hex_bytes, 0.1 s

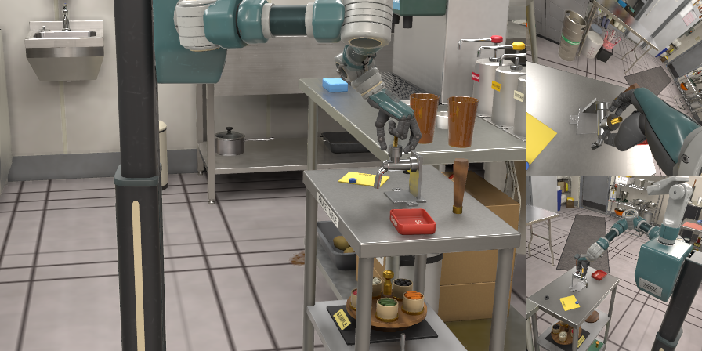R 314 521 1923, 0 100 0, 95 0 -30, 40, tips 16 19 124, 24 74 125, 6 74 125, -10 41 61, -21 40 54. Base. Camera 652, 0 30 96, 100 -1 0

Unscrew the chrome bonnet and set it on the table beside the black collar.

80080C7F17FD80EA9D95B8008008008008008008008008008007F9812800800800800800800
